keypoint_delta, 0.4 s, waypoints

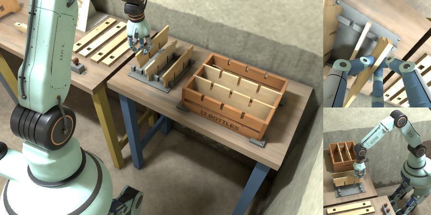R -98 690 899, 4 100 2, -83 2 55, 2, tips 0 -13 146, 6 5 144, -4 5 145. Base. Camera 822, -2 76 65, 100 3 0

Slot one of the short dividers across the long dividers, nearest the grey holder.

R528423478523500485478501514t500527483i473483475m529481472
